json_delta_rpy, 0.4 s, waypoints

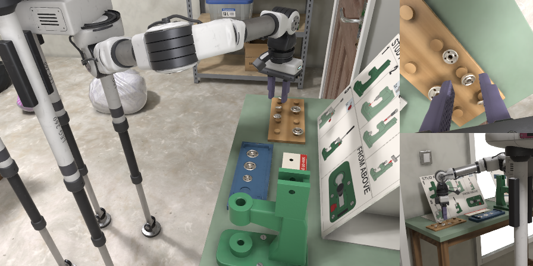R 709 122 64, 0 0 -100, -92 38 0, 31. Camera 776 -755 596, -27 75 -60, 95 29 -8

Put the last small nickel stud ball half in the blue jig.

{"arm": {"position": {"x": 6.0, "y": 56.2, "z": -18.0}, "rotation": {"roll": 0.3, "pitch": -0.2, "yaw": -4.8}}}
